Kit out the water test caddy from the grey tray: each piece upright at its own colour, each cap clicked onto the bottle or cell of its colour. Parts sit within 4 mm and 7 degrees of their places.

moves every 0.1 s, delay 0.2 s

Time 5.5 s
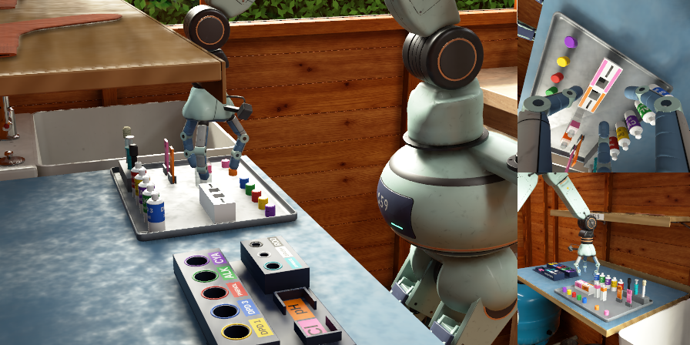C519 R475607569500600500404500471070t500457647i537522647m463521647e534482583

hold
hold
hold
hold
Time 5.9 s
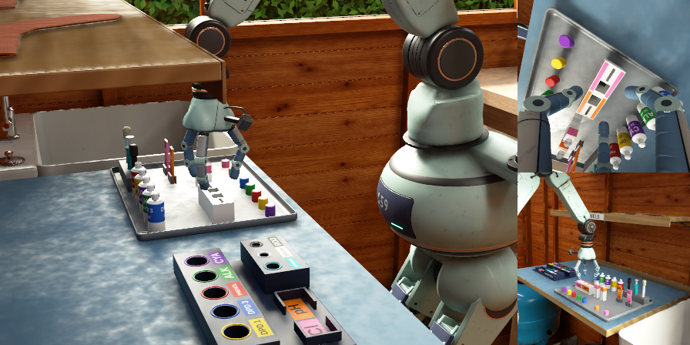C519 R475609569500600500405500470070t500457647i537521647m463521647e533483583

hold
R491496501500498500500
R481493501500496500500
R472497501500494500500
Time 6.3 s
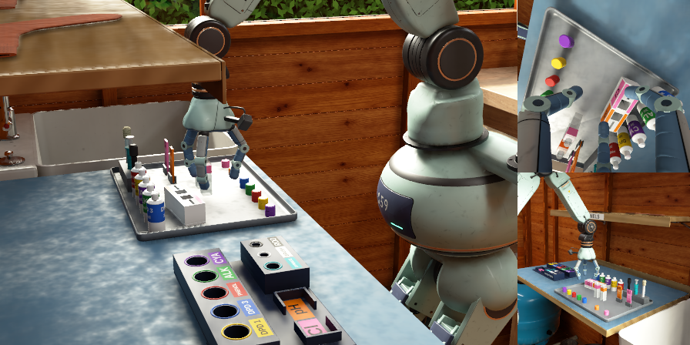C519 R475609569500600500405500470070t500457647i537521647m463521647e533483583

R467504502501493500500
R473511502501494500500
R483513501500496500500
R492509500
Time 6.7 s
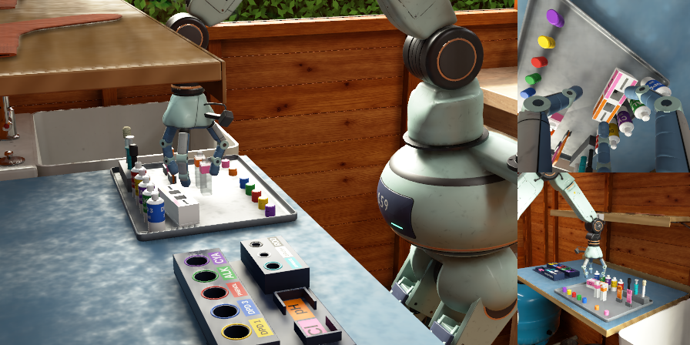C519 R463609570500600501408501461070t500457647i537521647m463521647e525489583

hold
hold
R500499500500500501500
hold
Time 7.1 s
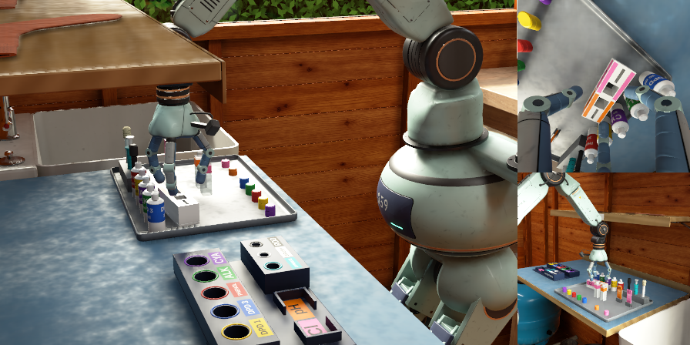C519 R460612570500600500409501459070t500457647i537521647m463521647e523491583

R500500500
R500499500t500506500i495497500m505497500
R500489499t500512500i490494500m510494500
R500477498t500513500i489494500m511494500
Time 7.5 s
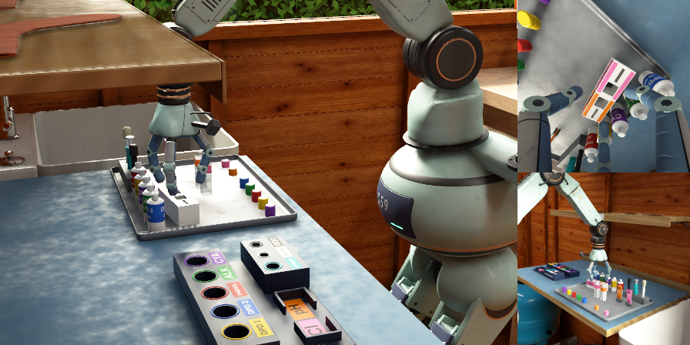C519 R460612570500600500409500459068t500458647i536521647m464521647e523491583

R498465494499499502500t500505499i494497499m506497499
R496457489498497505500t500516494i480488492m520488492
R495452482498496507500t500507498i492495497m508495497
R493451476498496508500t500515495i483490492m517490492
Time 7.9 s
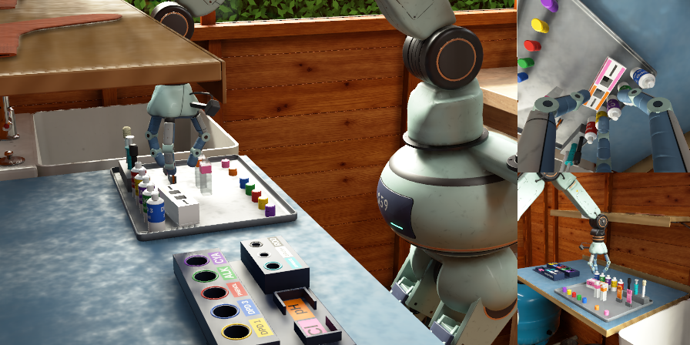C519 R458598568496600499410496457039t500472645i523514645m477514645e530485584

R489458469498495508500t500493503i508505504m492505504
R487472464498495508500
R490506471498496507500
R493535482499497506500
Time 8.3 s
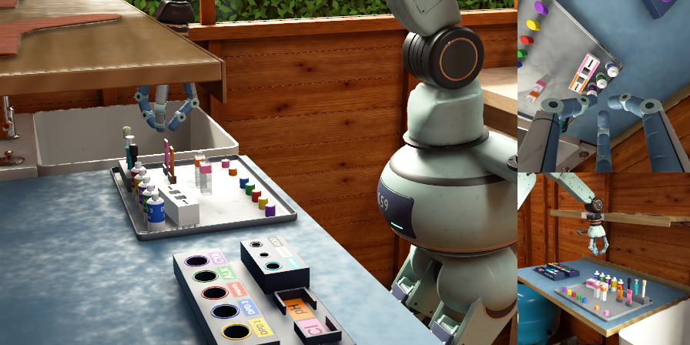C519 R454580555484599495414484451032t500474645i520512645m480512645e538480582

R496544492499498504500
R499540497
R500532500
R501525500
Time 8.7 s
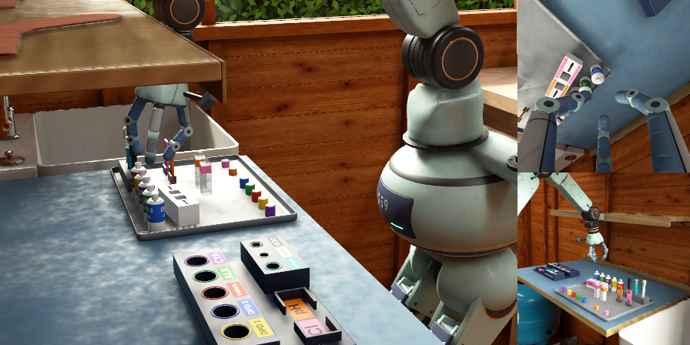C519 R452596549478597494417478449041t500471646i524514646m475514646e532485578

R501513500
R500504500
hold
hold
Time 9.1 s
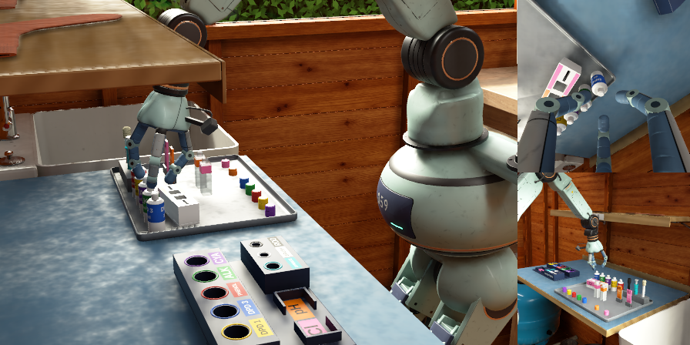C519 R452603549478597493417478449041t500471646i525514646m475514646e529487577

R500507500
R500514500
R500520500
R500523500
R500520500
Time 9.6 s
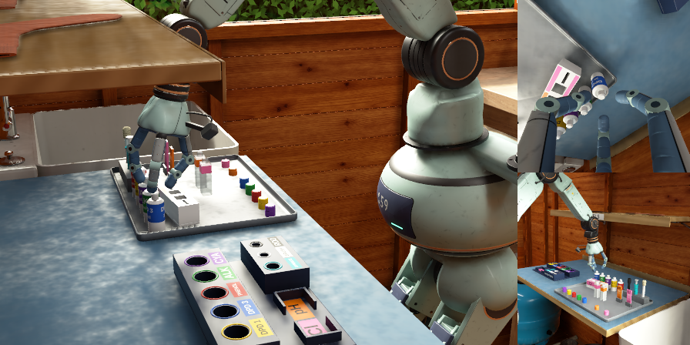C519 R452607549478597493417478449041t500471646i525514646m475514646e527490576

R500516500
R500508500
R500503500
R500500500
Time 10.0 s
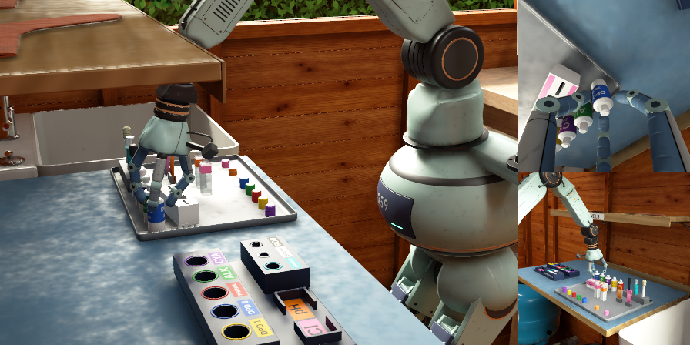C519 R452615550478597494417478449041t500471646i525514646m475514646e523493575

hold
Rt500504500i496498500m504498500
hold
Rt500504500i496498500m504498500
Rt500504500i496497500m504498500
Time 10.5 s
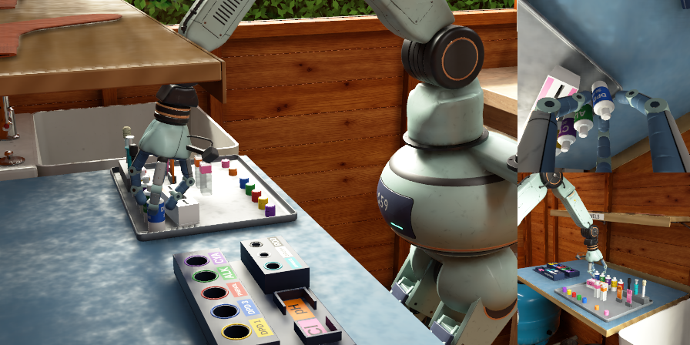C519 R452615550478597493417478449036t500474646i522513646m478513646e523493575

Rt500504500i496498500m504498500
Rt500504500i496498500m504497500
Rt500499500i500499500m504497500
Rt500503499i495497498m504497498
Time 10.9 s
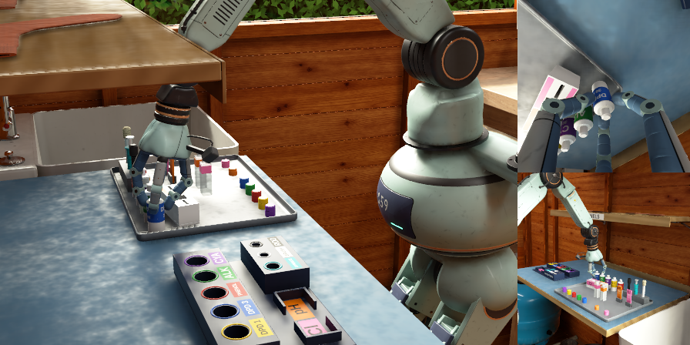C519 R452615549478597493417478449028t500478647i519511647m481511647e523493575

Rt500508497i490494495m509495495
Rt500512495i486492493m513493493
hold
hold
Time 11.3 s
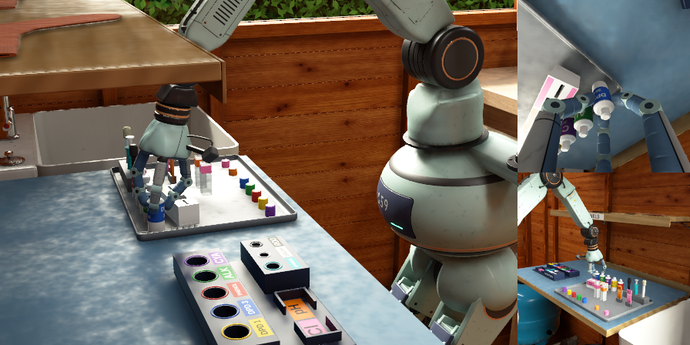C519 R452615550478597493417478449025t500478646i518510646m483510646e523493575

R501489497
R503477492
R509474478500500499500
R515476463
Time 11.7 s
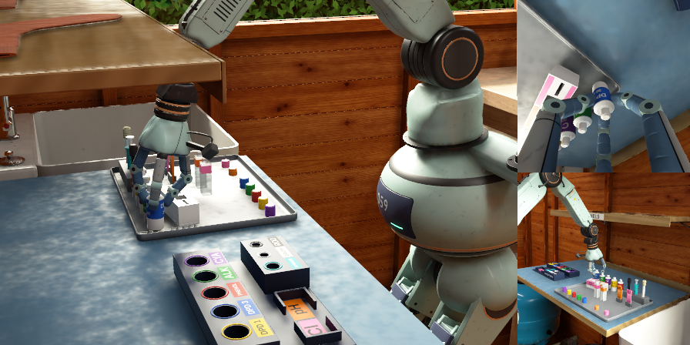C519 R452610548478597493417478449025t500479646i518510646m483510646e526490575

R519485451
R521491444
R523496440500500499500
R523498442
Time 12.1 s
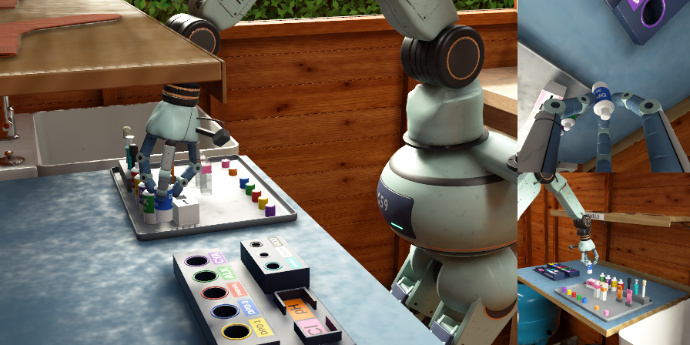C519 R460603528479598494417479449025t500479646i518510646m483510646e532488568

R523499441500500499500
R523498442
R523498442
R522498442
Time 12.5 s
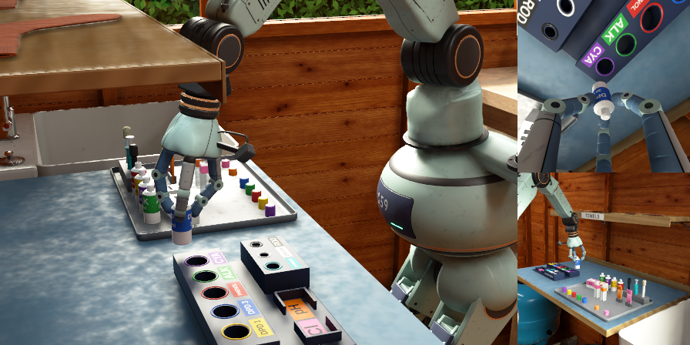C519 R470602502480598495416480449025t500479646i518510646m483510646e535492555

R522499443500500499500
R522499446
R519500452
R516502458
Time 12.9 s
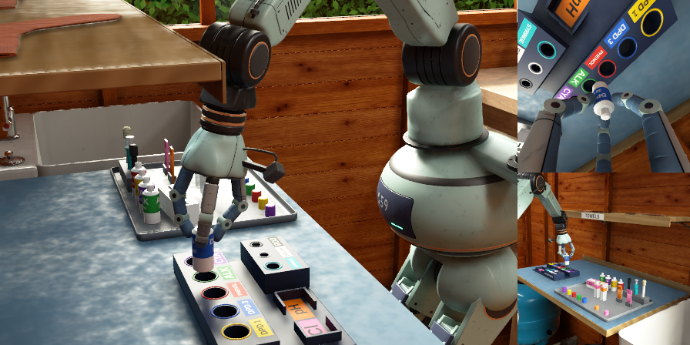C519 R479602477481598495416481449025t500479646i518510646m483510646e538500542

R512506470
R507509481
R504507490
hold
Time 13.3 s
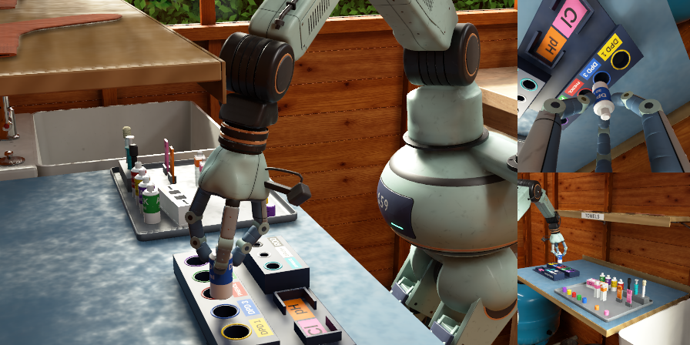C519 R485604463481598495416481449025t500479646i518510646m483510646e539508534

R500500501499500499500
R499500501
hold
R500501500
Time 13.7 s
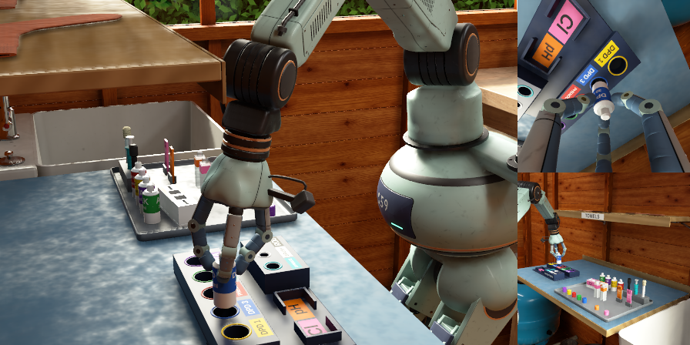C519 R485605463482598494416481449025t500479646i518510646m483510646e539508534

R500503501
R500505501
R500507501
R500508500
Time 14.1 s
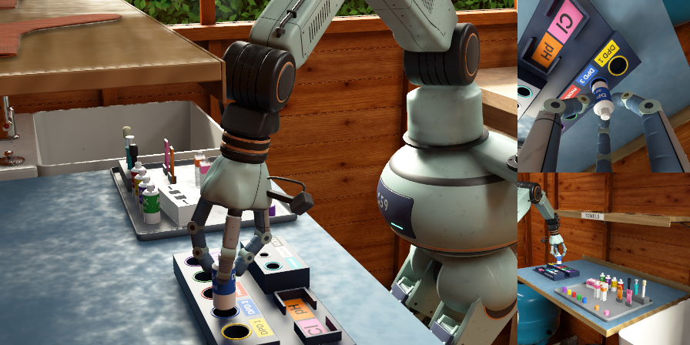C519 R485606463482598494416481449025t500479646i518510646m483510646e539509534

R500510500
R500511500
R500511500
R500510500
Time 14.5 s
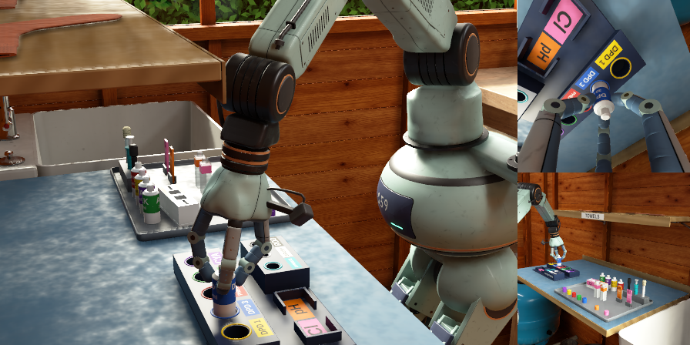C519 R485610463482598494416481449025t500479646i518510646m483510646e538510533

R500509500
R500507500
R500503500
R500501500
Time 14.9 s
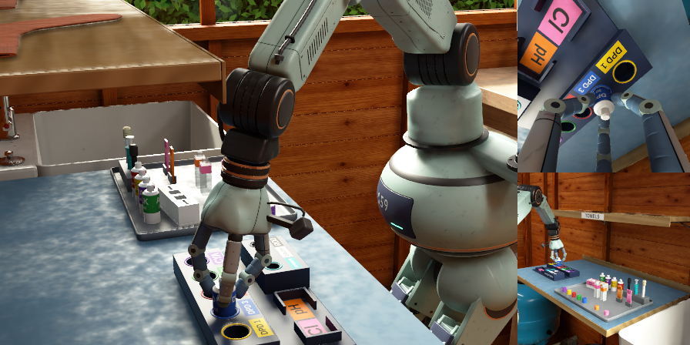C519 R485614463482598494416481449025t500479646i518510646m483510646e538512532

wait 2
R500500500t500507497i490494495m509495496
R500499500t500503499i497498499m503498499
R500498500t500499500i501501500m499501500
R500496500t500497500i503502500m497502500
R500490500t500495500i504502500m496502500
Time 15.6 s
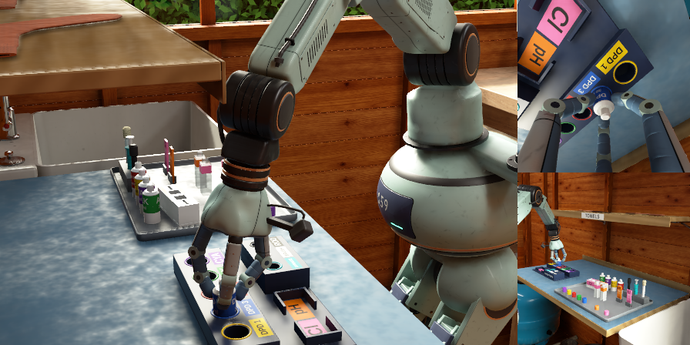C519 R485614463482598494416481449027t500478646i519511646m482511646e538512532

R500482500t500493500i506503500m494503500
R500476500t500496500
R499473503i503502500
R495469514500499500500
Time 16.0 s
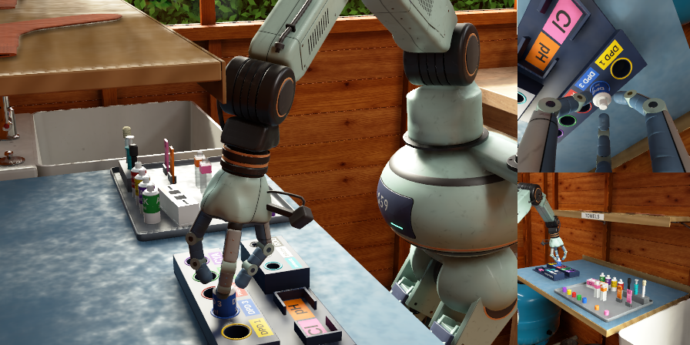C519 R485607463482598494416481449040t500471646i524514646m477514646e539509533

R490468527501497500500
R484471541501496500500
R480478552501496500500
R478484558501496501500
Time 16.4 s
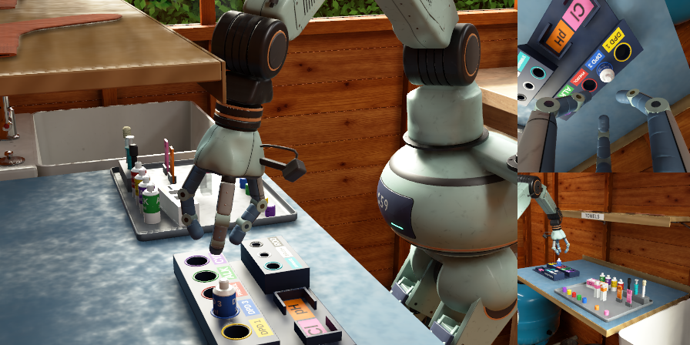C519 R481594474482598494418481446042t500471646i525514646m475514646e539499543

R478487558501495501500
R478489558502495501500
R477489558502495501500
R477489559501495501500
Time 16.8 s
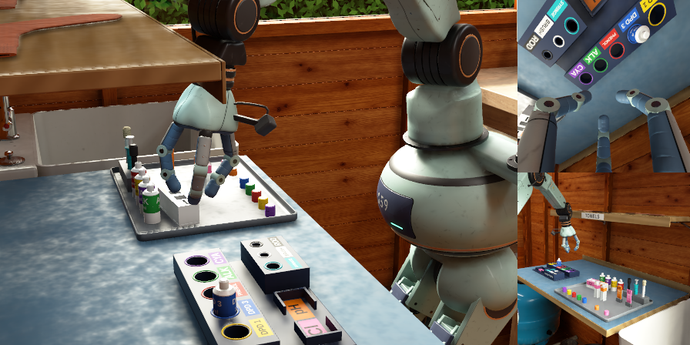C519 R471588499481598493423481440042t500471646i525514646m475514646e539488558

R477489559501496501500
R478490558502496501500
R477493559502495501500
R478498558502495501500
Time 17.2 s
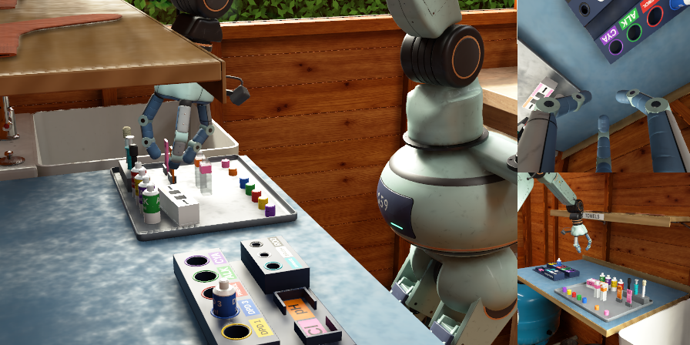C519 R462583525479598493427480434042t500471646i525514646m475514646e540482571

R478503558502496501500
R479514555502496501500
R481524549501496501500
R486533535501497501500
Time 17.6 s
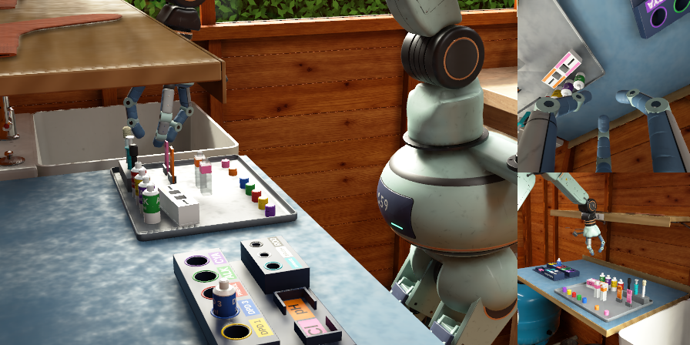C519 R452585550479597493432480429042t500471646i525514646m475514646e537481580

R492537520
R497534508
R499526502
R500514499
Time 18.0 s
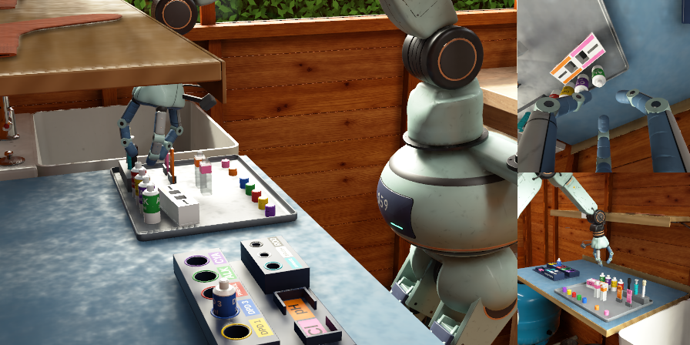C519 R448599561478597493435480427042t500471646i525514646m475514646e529486582

hold
hold
hold
R500507500
R500515500
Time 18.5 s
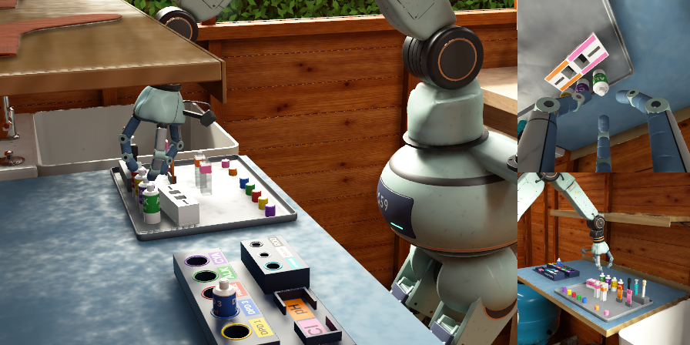C519 R448603561478597494434480427042t500471646i525514646m475514646e528487581

R500521500
R500522500
R500520500
R500516500
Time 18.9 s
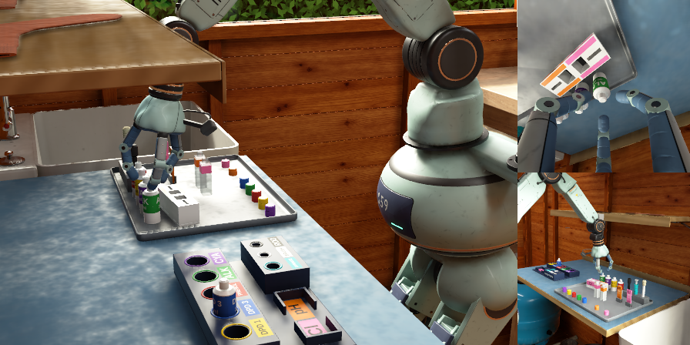C519 R448610561478597494434480427042t500471646i525514646m475514646e524491580

R500509500
hold
hold
hold
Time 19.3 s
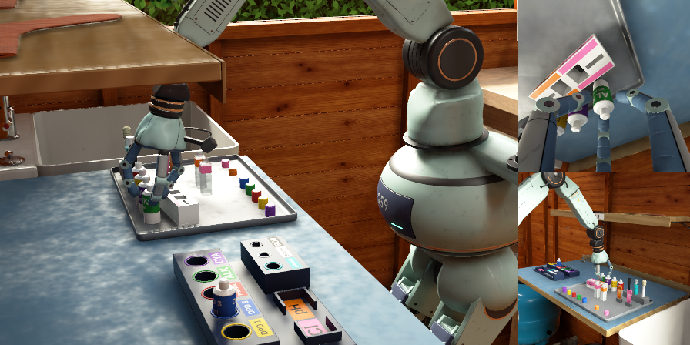C519 R448615561478597494434481427042t500471646i525514646m475514646e522493580

R500500500t500504500i496498500m504498500
hold
Rt500504500i496498500m504498500
Rt500504500i496498500m504498500
Rt500504500i496498500m504498500
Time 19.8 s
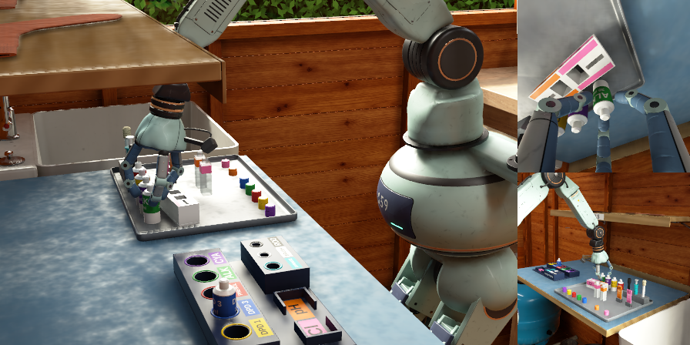C519 R448615561478597494434480427035t500475646i522513646m478513646e522493580

Rt500504500i496498500m504498500
Rt500504500i496497500m504497500
Rt500502499i496498498m503498498
Rt500506497i491495495m509495495
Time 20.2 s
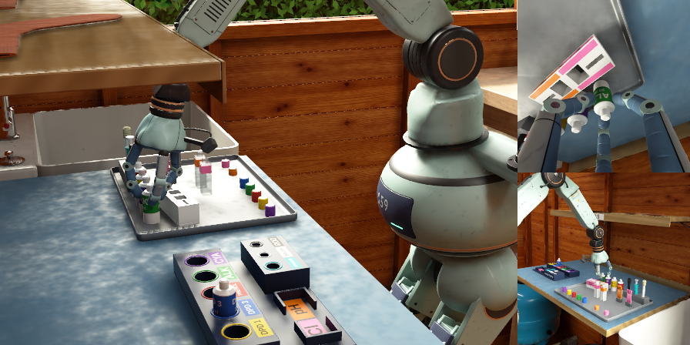C519 R448615561478597494434480427027t500478647i519511647m481511647e522493580

Rt500510495i487492492m513492492
Rm513493494
Ri488493494
Rm512494495
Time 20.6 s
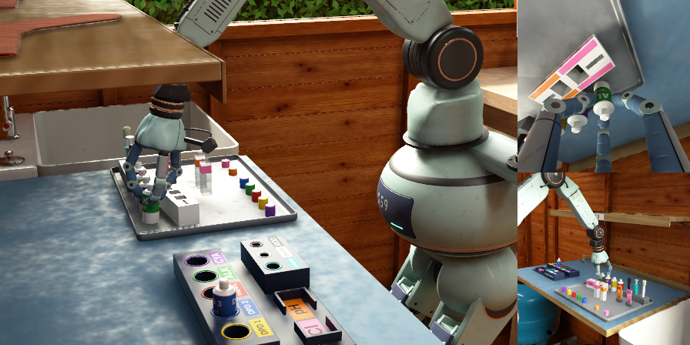C519 R448615561478597494434480427025t500479646i518510646m483510645e522493580

hold
hold
R503491494
R506483486500500499500
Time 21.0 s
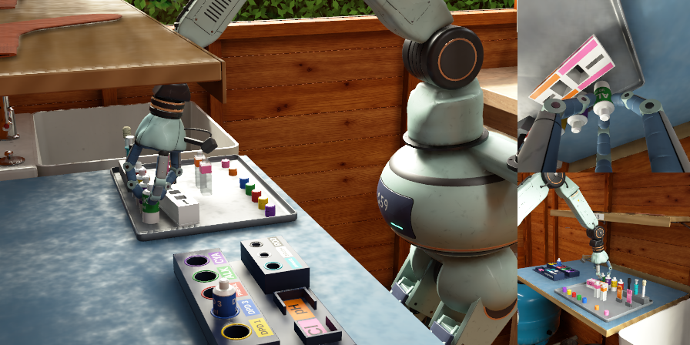C519 R448615561478597494434480427025t500479646i518510646m483510646e522493580

R512481472
R517484458501500499500
R521486449
R522487444501500499500
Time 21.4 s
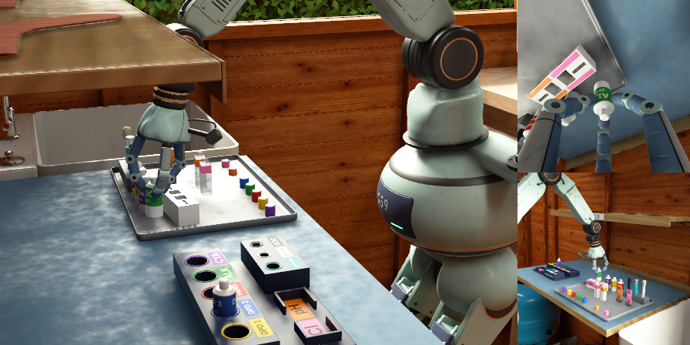C519 R453608549479598494434482427025t500479646i518510646m483510646e527489576

R523487443
R523486443500500499500
R523486443500500498500
R523488444
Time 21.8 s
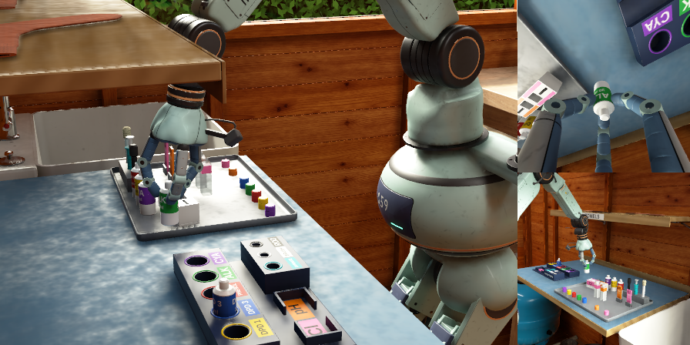C519 R463602524480598496434483427025t500479646i518510646m483510646e533488566

R522490445500500499500
R522493446501500499500
R519501453
R515510463500499499500
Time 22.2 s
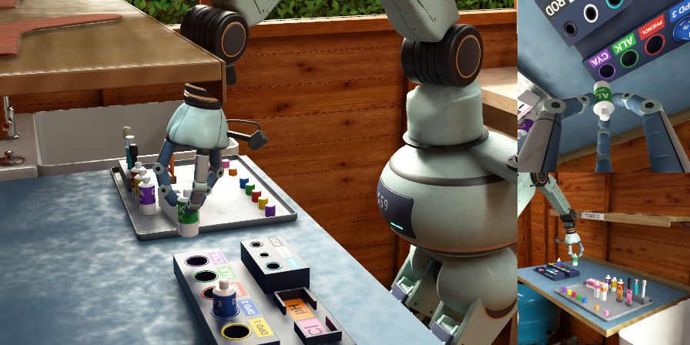C519 R473597500482598497433486427025t500479646i518510646m483510646e537491555

R509517477
R504520490
R501513497
hold
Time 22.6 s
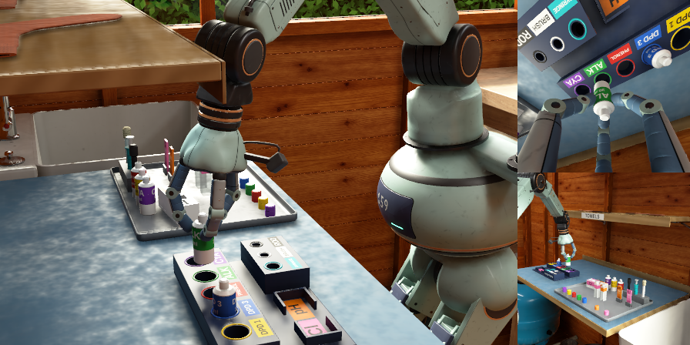C519 R477604489483598498434487426025t500479646i518510646m483510646e536497547

hold
hold
R500503500t500510496i489492495m511493495
R500505500
R500506500
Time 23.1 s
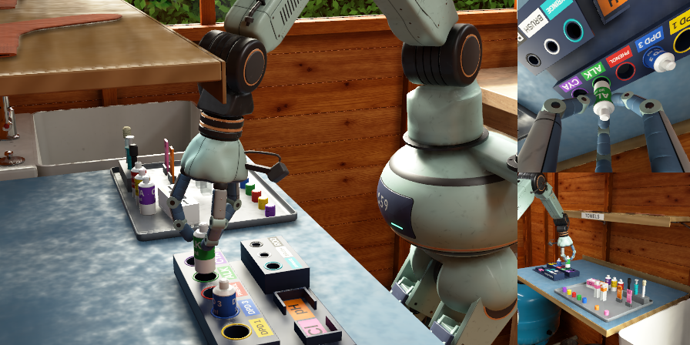C519 R477605489483598497434486426025t500479646i518510646m483510646e536498547

R500506500
R500509500
R500511500
R500511500
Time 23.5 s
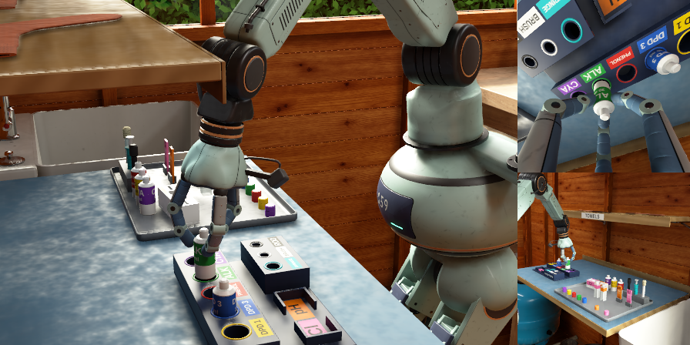C519 R477608489483598497434486426025t500479646i518510646m483510646e535499546

R500511501
R500509500
R500507500
hold
